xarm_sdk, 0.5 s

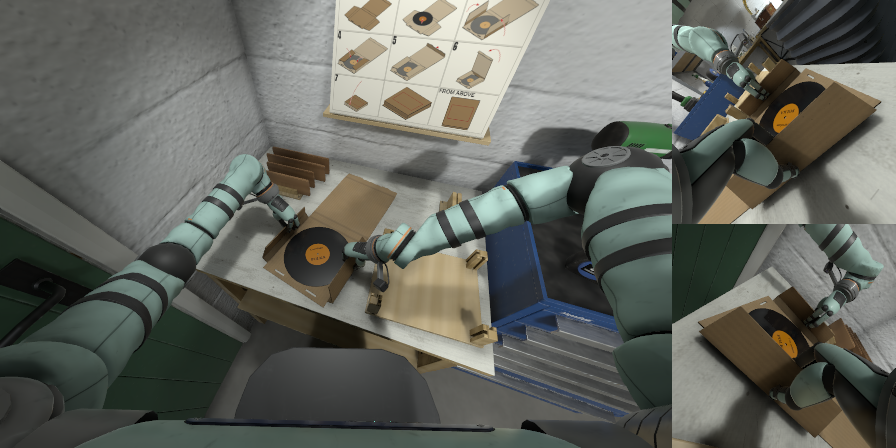R 389 -39 33, 0 1 -100, 55 83 1, 0, tips 13 33 104, 18 43 104, 5 43 104. L 508 153 34, 0 0 -100, 43 90 0, 0, tips 13 -30 104, 18 -39 104, 4 -42 104. Base. Head 1 49. Camera 110 1 592, 60 1 -80, 2 -100 0
right.set_servo_cartesian([389.4, -39.0, 32.9, 179.6, -0.2, 146.5])
right.set_gripper_position(0)
right.move_thumb(12.9, 32.9, 104.2)
right.move_index(17.5, 42.5, 103.8)
right.move_middle(4.7, 43.3, 104.2)
left.set_servo_cartesian([507.9, 153.1, 34.0, -179.8, -0.1, 154.6])
left.set_gripper_position(0)
left.move_thumb(12.5, -30.5, 104.2)
left.move_index(17.5, -39.4, 104.3)
left.move_middle(3.9, -41.7, 103.9)
base.move(0.0, 0.0, 0.0)
head.move(1.0, 48.7)

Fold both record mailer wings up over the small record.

right.set_servo_cartesian([398.2, -26.5, 36.5, 185.2, 0.0, 146.6])
right.move_thumb(18.2, 67.8, 83.2)
right.move_index(15.5, 22.5, 91.8)
right.move_middle(3.7, 33.3, 98.1)
left.set_servo_cartesian([500.7, 139.5, 36.5, -184.5, 0.1, 154.5])
left.move_thumb(19.8, -66.2, 82.9)
left.move_index(14.6, -18.9, 91.5)
left.move_middle(4.1, -33.1, 98.1)
base.move(0.0, -0.1, 0.0)
